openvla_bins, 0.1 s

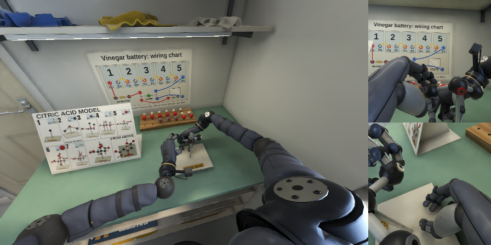R 10 147 687, -15 98 -12, -92 -10 37, 21, tips 15 29 125, 24 66 125, 6 64 124, -10 40 66, -21 39 60. L -17 91 598, 43 -17 89, 42 91 -3, 21, tips 11 -29 124, 25 -65 126, 3 -67 126, -10 -43 56, -22 -42 51. Base. Head -30 39. Camera 583, 0 -77 -63

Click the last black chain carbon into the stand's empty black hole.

128 128 128 128 128 128 96 128 128 128 128 128 128 128 128 128 128 128 128 128 128 128 126 129 129 128 128 128 18 128 128 128 128 128 128 128 128 128 128 128 128 128 128 128 128 128 128 128 128
